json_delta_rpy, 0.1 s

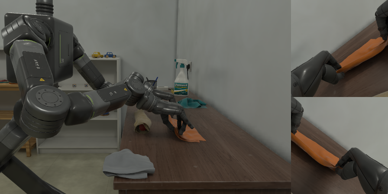R 529 -192 839, 37 7 -93, 93 6 37, 0, tips 14 36 123, 19 49 125, 3 48 124, -12 47 121, -27 88 110. L 532 3 839, 37 -9 -93, -92 10 -37, 0, tips 14 -31 124, 18 -46 124, 4 -45 124, -12 -47 122, -27 -49 109. Base. Camera 375 -996 1108, 4 98 -18, 100 -4 1

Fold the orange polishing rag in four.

{"right": {"position": {"x": 1.3, "y": -0.7, "z": 8.0}, "rotation": {"roll": -0.2, "pitch": 2.4, "yaw": 0.0}}, "left": {"position": {"x": 1.5, "y": 0.7, "z": 7.8}, "rotation": {"roll": 0.6, "pitch": 2.5, "yaw": 0.0}}}
